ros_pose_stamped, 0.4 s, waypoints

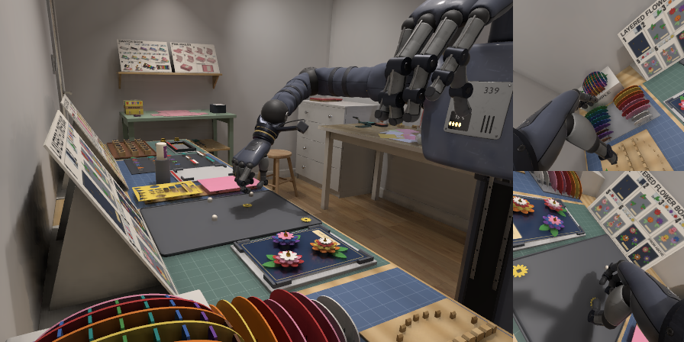R 485 -318 51, 0 1 -100, 93 38 0, 17, tips 17 25 107, 17 70 108, 7 43 74, -10 40 66, -21 39 59. L 563 206 315, 0 0 -100, -100 0 0, 96, tips 15 12 123, 21 -106 124, 4 -106 125, -13 -107 122, -28 -104 102. Base. Camera 896 445 345, -46 -85 -26, -88 48 2
right_pose: {position: {x: 0.4846, y: -0.3176, z: 0.0513}, orientation: {x: -0.557, y: -0.830, z: -0.002, w: 0.002}}
right_gripper: {position: 0.0170}
right_thumb: {thumb_x: 0.0166, thumb_y: 0.0246, thumb_z: 0.1066}
right_index: {index_x: 0.0168, index_y: 0.0698, index_z: 0.1080}
right_middle: {middle_x: 0.0065, middle_y: 0.0434, middle_z: 0.0737}
right_ring: {ring_x: -0.0097, ring_y: 0.0401, ring_z: 0.0657}
right_little: {little_x: -0.0214, little_y: 0.0389, little_z: 0.0594}
left_pose: {position: {x: 0.5629, y: 0.2056, z: 0.3154}, orientation: {x: 0.707, y: -0.707, z: 0.000, w: 0.000}}
left_gripper: {position: 0.0960}
left_thumb: {thumb_x: 0.0150, thumb_y: 0.0120, thumb_z: 0.1231}
left_index: {index_x: 0.0211, index_y: -0.1057, index_z: 0.1242}
left_middle: {middle_x: 0.0040, middle_y: -0.1062, middle_z: 0.1253}
left_ring: {ring_x: -0.0126, ring_y: -0.1069, ring_z: 0.1215}
left_little: {little_x: -0.0282, little_y: -0.1044, little_z: 0.1022}
base: {forward: 0.0000, left: 0.0000, turn_left: 0.000}

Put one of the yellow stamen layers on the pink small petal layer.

right_pose: {position: {x: 0.4849, y: -0.3455, z: 0.0231}, orientation: {x: -0.532, y: -0.847, z: 0.000, w: -0.002}}
right_gripper: {position: 0.0173}
right_thumb: {thumb_x: 0.0166, thumb_y: 0.0247, thumb_z: 0.1065}
right_middle: {middle_x: 0.0066, middle_y: 0.0435, middle_z: 0.0733}
right_ring: {ring_x: -0.0097, ring_y: 0.0400, ring_z: 0.0658}
right_little: {little_x: -0.0207, little_y: 0.0388, little_z: 0.0586}
left_pose: {position: {x: 0.5632, y: 0.2060, z: 0.3149}, orientation: {x: 0.707, y: -0.707, z: 0.000, w: 0.000}}
